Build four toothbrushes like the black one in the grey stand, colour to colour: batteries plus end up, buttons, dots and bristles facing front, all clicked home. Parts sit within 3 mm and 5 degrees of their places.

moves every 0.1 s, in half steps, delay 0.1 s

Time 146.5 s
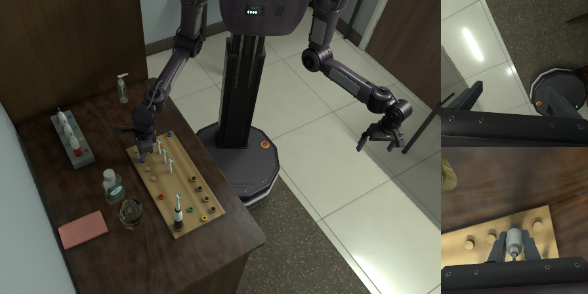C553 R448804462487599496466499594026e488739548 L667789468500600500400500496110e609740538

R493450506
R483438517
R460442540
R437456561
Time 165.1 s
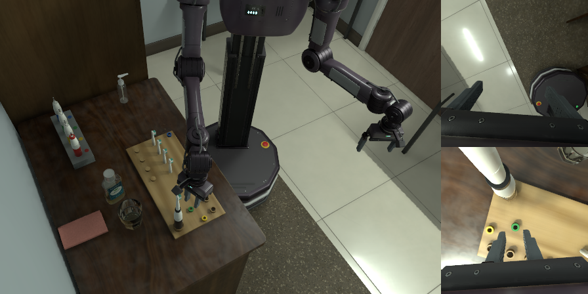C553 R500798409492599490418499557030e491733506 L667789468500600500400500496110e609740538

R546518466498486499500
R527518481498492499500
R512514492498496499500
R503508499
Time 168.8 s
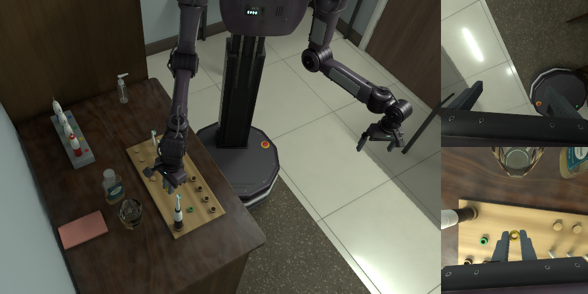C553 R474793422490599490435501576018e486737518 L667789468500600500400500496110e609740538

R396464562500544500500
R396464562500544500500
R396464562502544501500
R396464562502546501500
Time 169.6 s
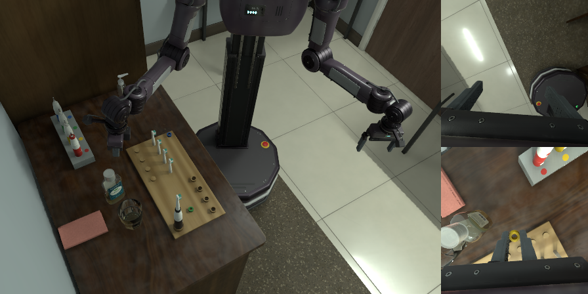C553 R428777449487599499496500600018e476737529 L667789468500600500400500496110e609740538

R398464561501540503500e467490496
R400464562500536500500e460486493
R400464562500534500500
R404468559500530500500
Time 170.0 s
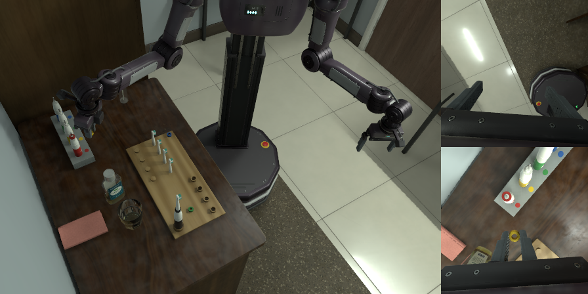C553 R406770462487599504526500596018e469735528 L667789468500600500400500496110e609740538

R414478554500524500500
R430494545501518503500
R448508533501512503500
R471516519499508502500
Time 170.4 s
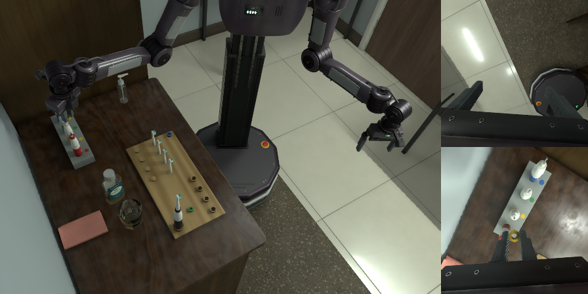C553 R386765473488599506544500590018e461731526 L667789468500600500400500496110e609740538

R490516509499504502500
R500510504
R501502503
R502498501500500500500
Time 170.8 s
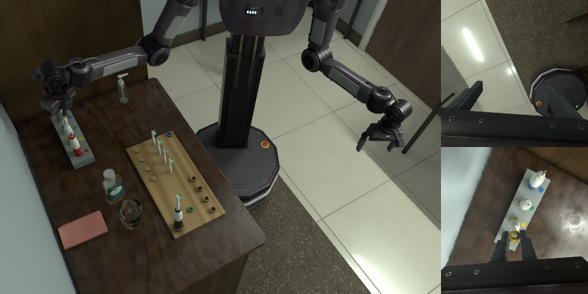C553 R382769476487599507548500588018e459731526 L667789468500600500400500496110e609740538

hold
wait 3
R504496501
hold
hold
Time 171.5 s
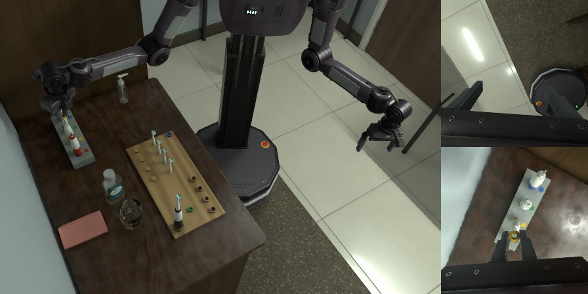C553 R382769475488599507548500588018e459731526 L667789468500600500400500496110e609740538

hold
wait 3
R501506503
R502514501
R502518501
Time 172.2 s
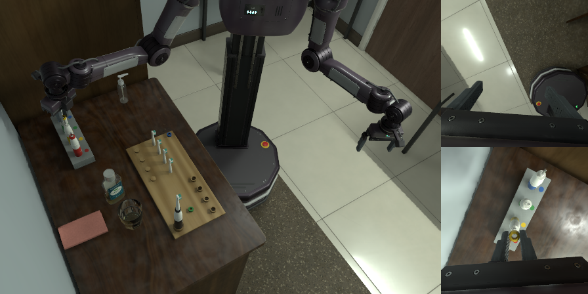C553 R382770475488599507548500588018e460731526 L667789468500600500400500496110e609740538

R502518501
R501518503
R501516503
R501512503
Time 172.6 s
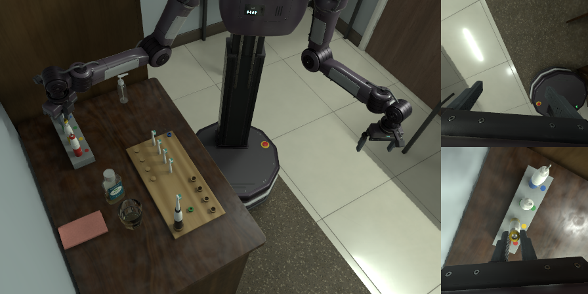C553 R382774475488599507548500588018e460731526 L667789468500600500400500496110e609740538

R503508503
R503506503
R502504501
R502504501
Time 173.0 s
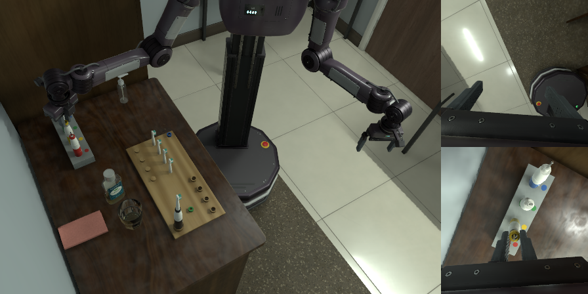C553 R382777476488599507548500588018e461731526 L667789468500600500400500496110e609740538

hold
R501500503
hold
hold
hold
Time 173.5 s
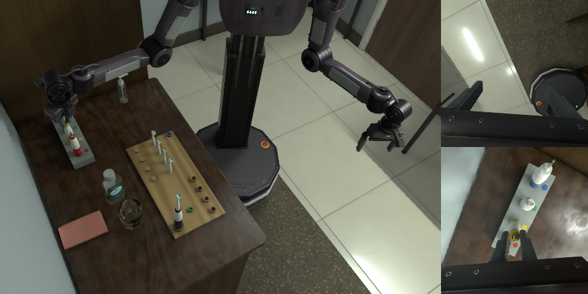C553 R382777475488599507548500588018e461731526 L667789468500600500400500496110e609740538

R502502501
R502506501
R501506503
R501502503500500500515
R501500503500500500512
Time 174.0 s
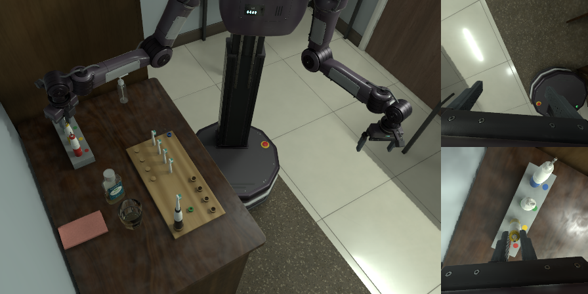C553 R382779475488599507548500588018e461731525 L667789468500600500400500496110e609740538

hold
hold
hold
hold
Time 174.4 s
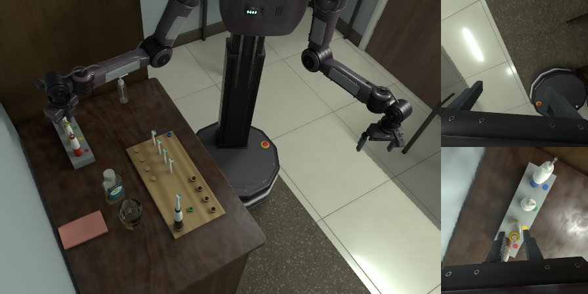C553 R382779475488599507548500588030e461731525 L667789468500600500400500496110e609740538

R504496501
R512490496
R525484491
R549482485500496500500
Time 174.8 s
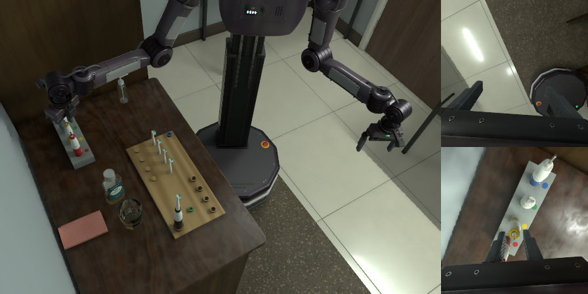C553 R384778475488599507548500588030e462732526 L667789468500600500400500496110e609740538

R572484481500492500500
R597496483500486500500
R612510484500478500500
R614516474498474499500
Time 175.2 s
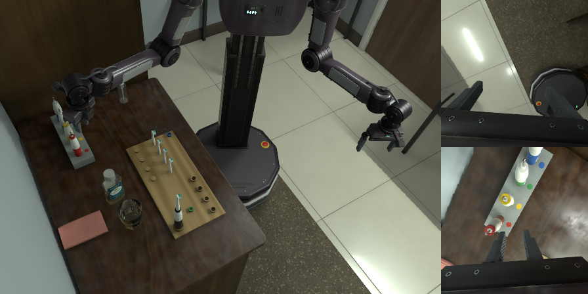C553 R401776470487599506540500592030e468735531 L667789468500600500400500496110e609740538

R612518461499470497500
R606520450501466498500
R602520444500464500500
R600520438500464500500
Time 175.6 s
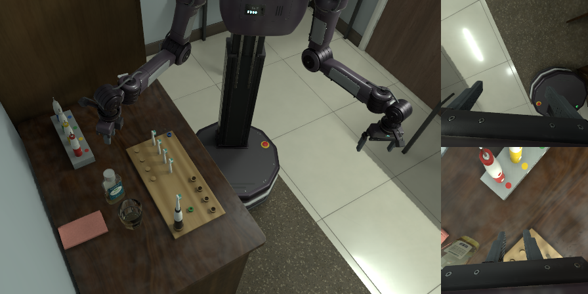C553 R426781461486599503517500599030e477738537 L667789469500600500400500496110e609740538

R599520436500462500500
R598518433498462499500
R596518431499462497500
R595518430501460498500
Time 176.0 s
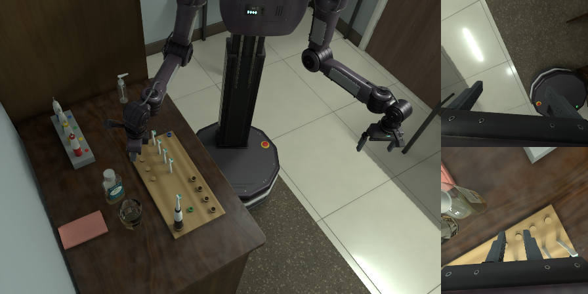C553 R448785447486599498488500599030e480739535 L667789468500600500400500496110e609740538

R596518431500460500500
R596518431498462499500
R596518431498464499500
R596518431498466499500
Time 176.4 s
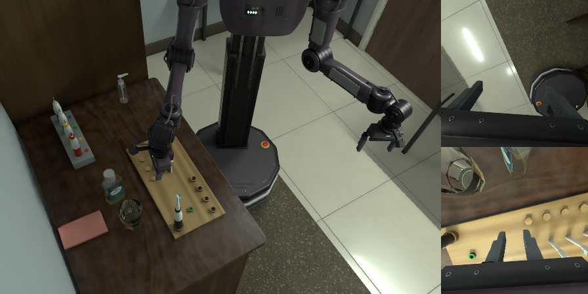C553 R469790431487599495460499591030e482738526 L667789468500600500400500496110e609740538

R594520432499470497500
R587524438499474497500
R578528445498478499500
R559532459498484499500
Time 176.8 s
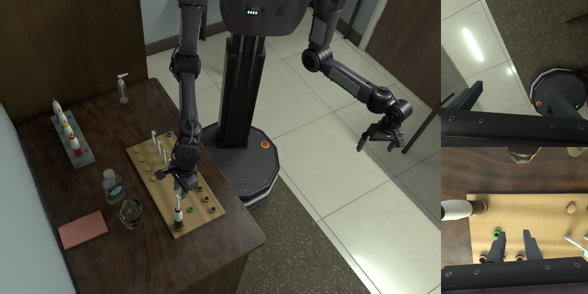C553 R489795416489599492440499580030e488735513 L667789468500600500400500496110e609740538

R539534472498488499500
R520530487500492500500
R508520497
R500510500
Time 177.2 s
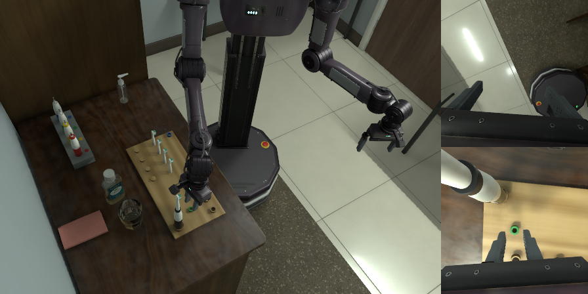C553 R497802411489599492434499575030e492732505 L667789468500600500400500496110e609740538

R499502502498500499500
hold
hold
hold
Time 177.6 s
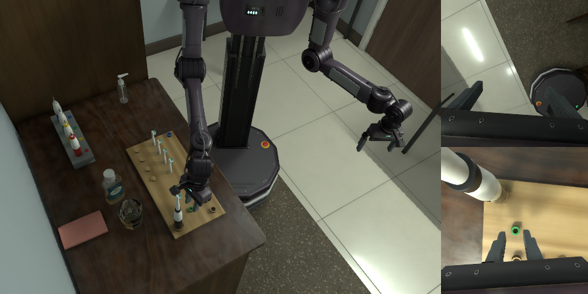C553 R497803411489599491434500575030e492732504 L667789469500600500400500496110e609740538

hold
R495500502
hold
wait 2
R497508503
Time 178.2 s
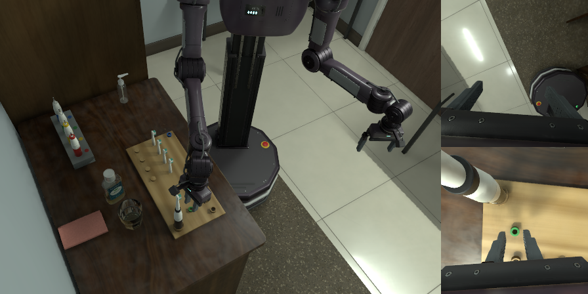C553 R497803411489599491434500575030e492732504 L667789468500600500400500496110e609740538

R497518503
R499524502
R499526502
R499520502
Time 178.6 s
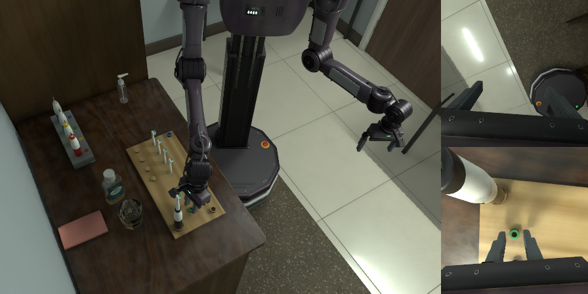C553 R497808411489599491434500575030e492731504 L667789468500600500400500496110e609740538

R499510502500500500478
R499502502
hold
hold
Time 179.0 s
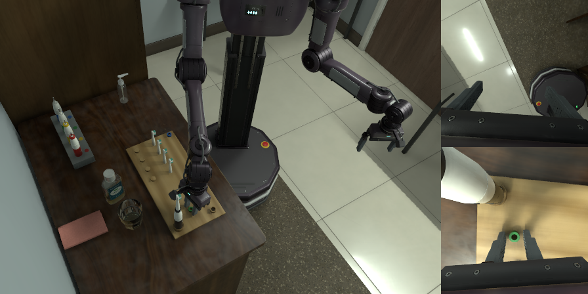C553 R497810411489599491434500575030e493731503 L667789468500600500400500496110e609740538

hold
hold
hold
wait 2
R497486503
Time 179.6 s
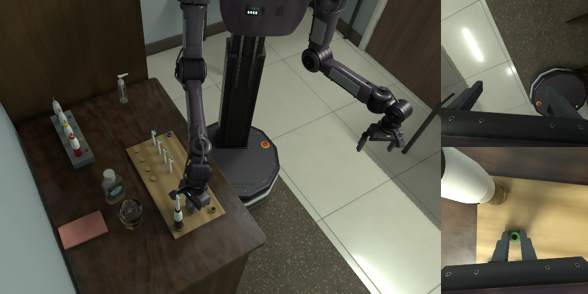C553 R497810411489599491434500575018e493731503 L667789468500600500400500496110e609740538

R490472509
R470464527500506500500
R449464547500512500500
R429464564501516498500
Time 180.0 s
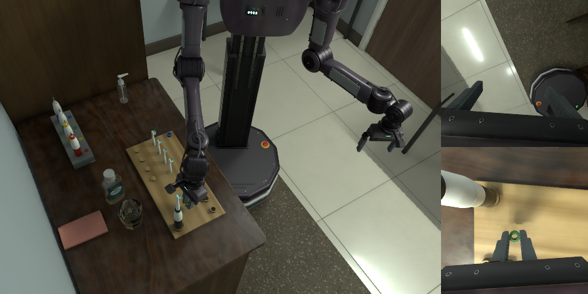C553 R492804414489599491437500577018e491733507 L667789468500600500400500496110e609740538

R416466576501520498500
R410468580500524500500
R410470580500528500500
R408470580502530501500
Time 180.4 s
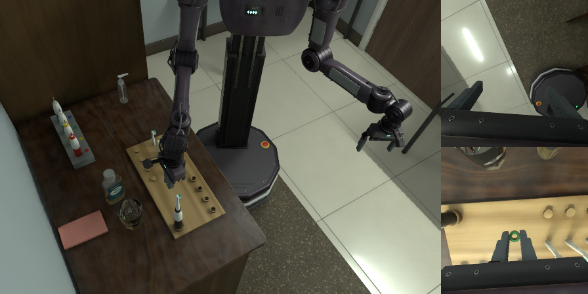C553 R474797430489599492450501586018e486738523 L667789469500600500400500496110e609740538

R408470580502532501500
R407468577502532501500
R406468574502534501500
R403468571499536502500
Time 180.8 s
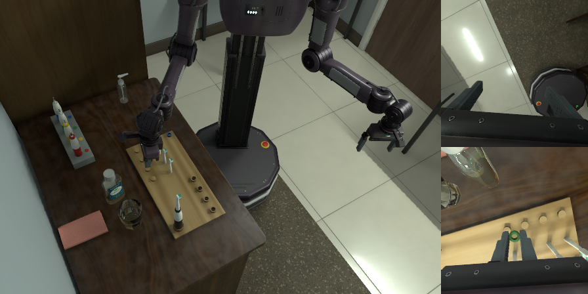C553 R454790447487599496471500596018e484739536 L667789469500600500400500496110e609740538

R402468569499534502500
R400468568502534501500
R400470563502536501500e491498496
R397468558500536500500e485498488
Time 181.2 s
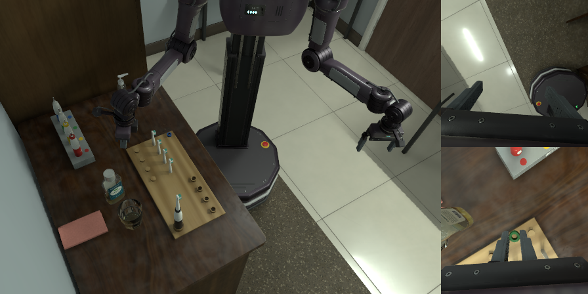C553 R432783462486599500498500600018e483739541 L667789469500600500400500496110e609740538

R395468557500534500500
R394468555500532500500
R393468552502530501500
R392466550501528503500
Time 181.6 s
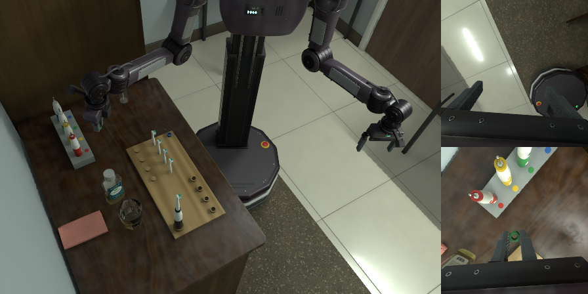C553 R409776473487599503524500597018e478738537 L667789468500600500400500496110e609740538

R395468549499526502500
R402470547500522500500
R409472544500520500500
R426478535501516503500
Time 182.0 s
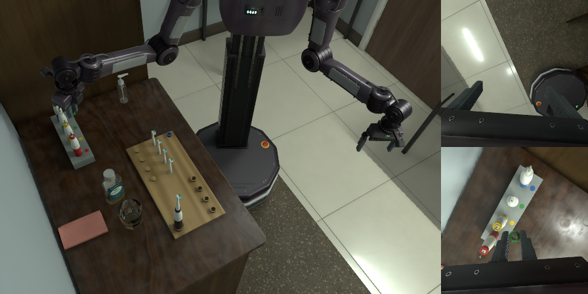C553 R386770483488599506541500591018e466734532 L667789468500600500400500496110e609740538

R444488527501510503500
R465500518499506502500
R483506510
R495504507
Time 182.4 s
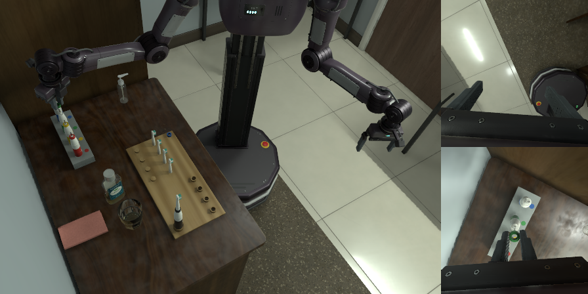C553 R375769488488599506548500588018e458730529 L667789468500600500400500496110e609740538

R499500502
hold
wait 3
R506498502
hold
